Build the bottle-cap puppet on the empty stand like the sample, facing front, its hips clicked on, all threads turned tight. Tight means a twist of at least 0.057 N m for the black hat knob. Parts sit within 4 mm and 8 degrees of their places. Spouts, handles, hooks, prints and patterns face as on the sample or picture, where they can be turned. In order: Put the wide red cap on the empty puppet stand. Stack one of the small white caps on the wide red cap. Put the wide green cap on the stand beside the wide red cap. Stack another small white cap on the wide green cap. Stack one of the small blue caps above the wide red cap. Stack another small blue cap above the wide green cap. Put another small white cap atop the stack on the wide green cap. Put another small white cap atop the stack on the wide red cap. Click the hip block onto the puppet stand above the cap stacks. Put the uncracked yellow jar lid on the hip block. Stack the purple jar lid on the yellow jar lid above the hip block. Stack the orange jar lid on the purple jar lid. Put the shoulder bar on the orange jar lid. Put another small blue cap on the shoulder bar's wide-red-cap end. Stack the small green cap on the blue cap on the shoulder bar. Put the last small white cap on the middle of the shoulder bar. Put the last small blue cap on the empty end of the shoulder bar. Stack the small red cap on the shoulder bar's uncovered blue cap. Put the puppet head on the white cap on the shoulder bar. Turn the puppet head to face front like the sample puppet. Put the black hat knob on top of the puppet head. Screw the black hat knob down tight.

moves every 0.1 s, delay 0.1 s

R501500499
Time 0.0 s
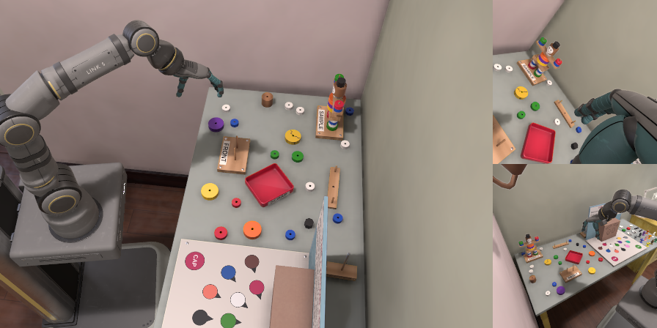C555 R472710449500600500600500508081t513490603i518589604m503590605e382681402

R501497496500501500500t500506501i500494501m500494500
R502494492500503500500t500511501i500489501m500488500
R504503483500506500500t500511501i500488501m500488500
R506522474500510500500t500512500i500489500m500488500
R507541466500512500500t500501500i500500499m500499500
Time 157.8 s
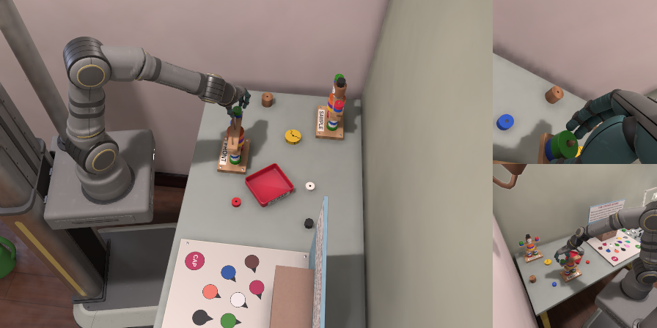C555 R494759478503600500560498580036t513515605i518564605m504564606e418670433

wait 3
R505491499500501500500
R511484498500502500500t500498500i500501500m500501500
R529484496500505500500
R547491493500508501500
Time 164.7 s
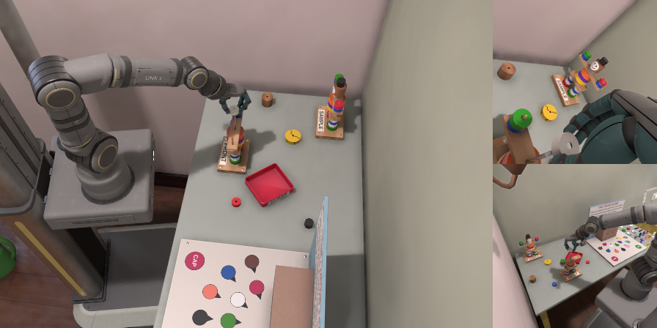C555 R492744465501600500592500539022t512521605i518555605m503556605e405668417

R500518499501500499500
R501513499
R501507499
Rt500507499
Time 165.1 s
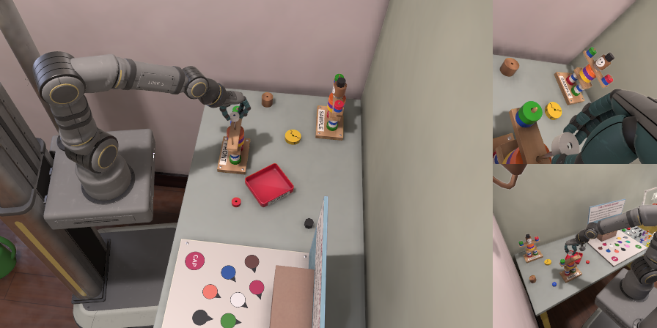C555 R492750465502600501592498539022t512521605i518555605m503556605e407668419

hold
hold
R501506500
R501514500
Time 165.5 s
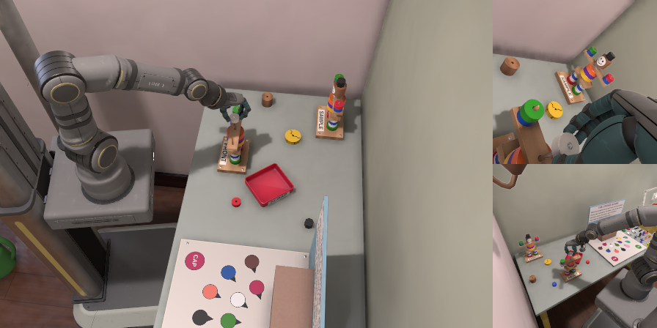C555 R492751465502600501592498539022t512521605i518555605m503556605e407668420

R500523500
R500526499
R500523499
R501518499t501506498i500496499
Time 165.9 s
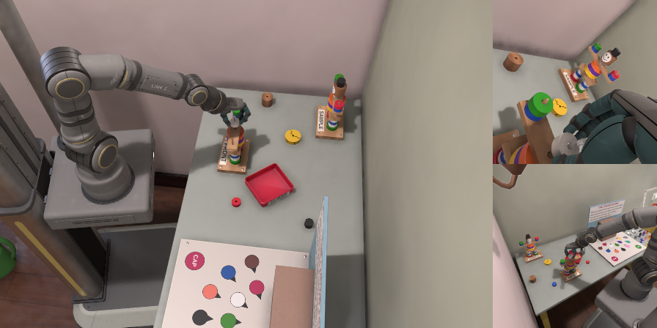C555 R492757465502600501592498539022t512521605i518555605m503556605e409668423

Rt500502500i500499500m500499500
Rt500499500i500501500m500501500
Rt500499500i500501500m500502500
R500500499t500498500i500502500m500503500
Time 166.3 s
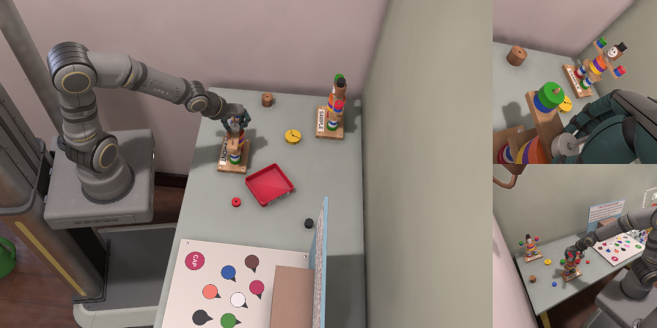C555 R492762465502600501592498539024t512520605i518556606m503556605e411668427

Rt500498500i500503500m500503500
Rt500495500i500506500m500506500
Rt501496500i500506500
hold
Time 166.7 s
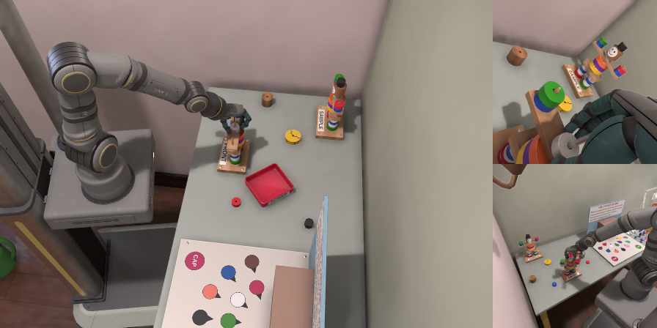C555 R492762465502600501592498539030t511517605i518559606m503560605e411668426

hold
hold
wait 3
R501490501
R500479505500499500500i500501499m500501500
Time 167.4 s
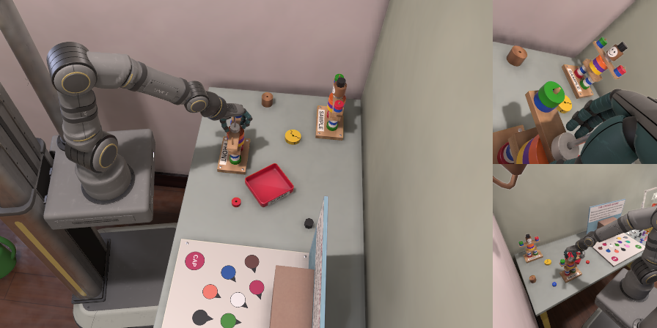C555 R492762465502600501592498539036t512515605i518564606m503563605e411668426

R500469518500497500500t500499499m500502500
R499469533499494501500i500501500
R498478551499492501500t500499500
R497490561499490501500
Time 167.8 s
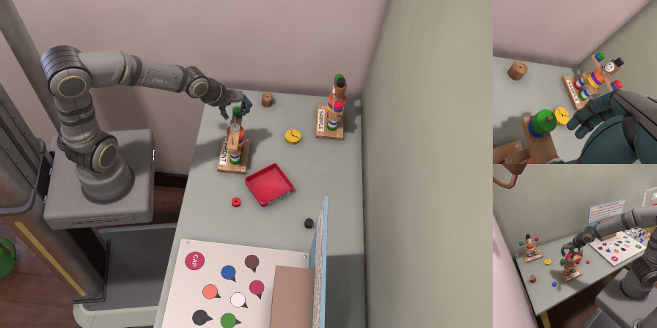C555 R492752472502600501590498543038t512514604i518565605m503565605e409668424

R497503565499489501500
R497513561500489501500
R498528545500492501500e514511540
R498542527
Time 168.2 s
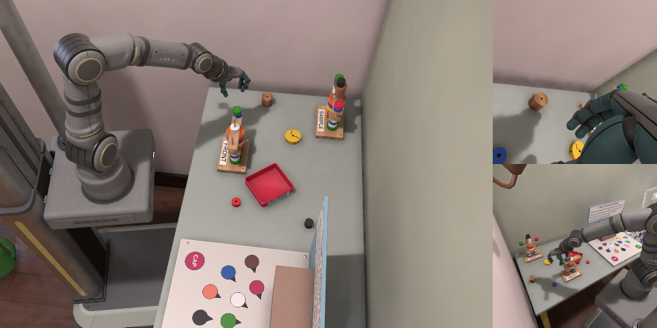C555 R491754494500600499584500554039t512513605i518565605m503565605e414669435

R500552510500498500500
R500555502
R501556498
R500555498
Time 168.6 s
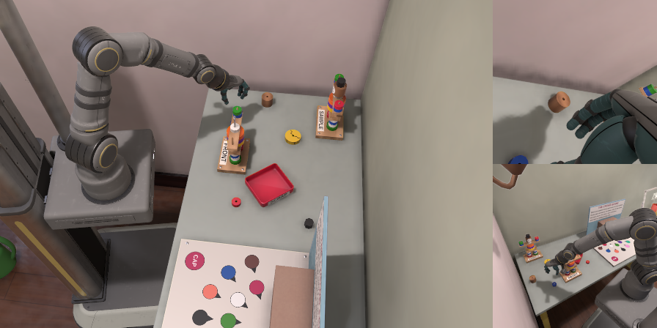C555 R490771499500600499582501557039t512513605i518565605m503565605e419674446

R500547499501500500500
R500537499
R500521499
hold
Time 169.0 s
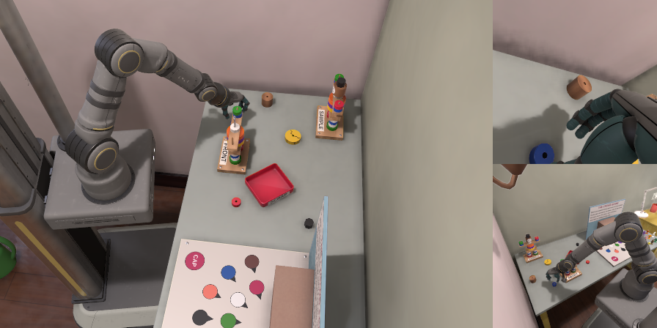C555 R490787498500600499582500557039t512513605i518565605m503565605e429680451

hold
hold
R501509499
R501518499t500503500i500497500m501497500
R501525499t500506500i500495500m501495500
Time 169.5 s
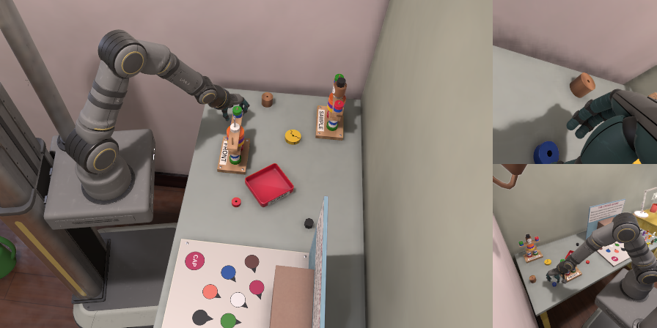C555 R490789498500600500582500557039t512513605i518565605m503565605e431681452

R501524500i500495500
R500517499t500505500i500495500m500495500
Rt500505500i500495500m500495500
R500502499t500505500i500494500m500495500
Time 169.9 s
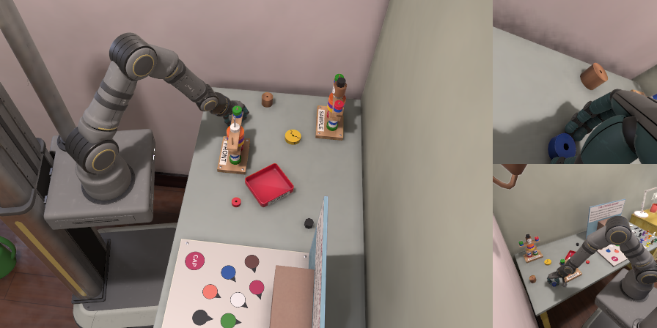C555 R491797498500600500582500557028t512519605i518559605m504560605e436685454

Rt500505500i500494500m500495500
Rt500501499i500499499m500495500
R500499499t500503499i500497499m499500500
R500490499t501508498i499495498m500500499
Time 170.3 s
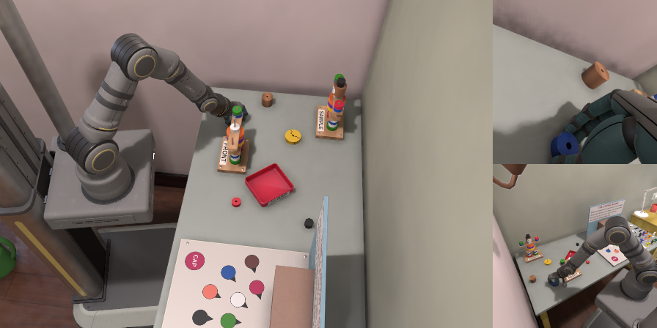C555 R491797498500600500582500557023t512520605i518556606m504555606e436686454

R500478499t501510498i499494499m500500499
R500462499t501509498m500498499
R500450499t500506499i500495499
R501442500t500505499
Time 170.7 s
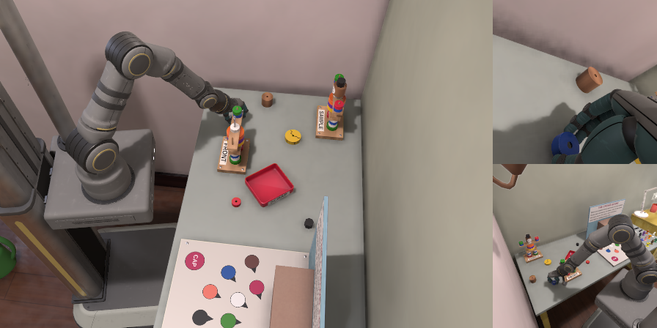C555 R490792498500600500582500557022t513521604i518556606m503556605e433682452

R501440500
R500439500m500499500
R500439499
R500439497500501500500
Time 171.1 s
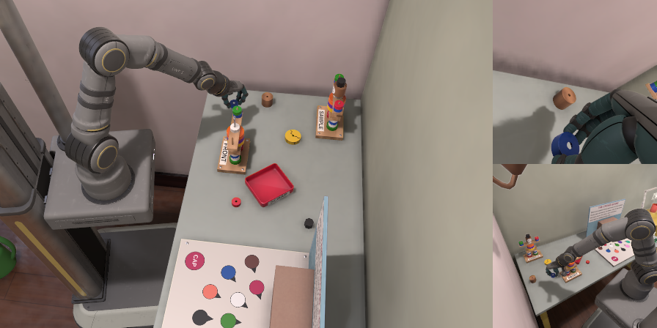C555 R490771499500600500582500557022t512521605i518556605m503556605e421675446

R501441493500502500500t501507499m500498499
R501450478500506500500i500494499
R501461461500511500500t501508499
R501476444500515500500
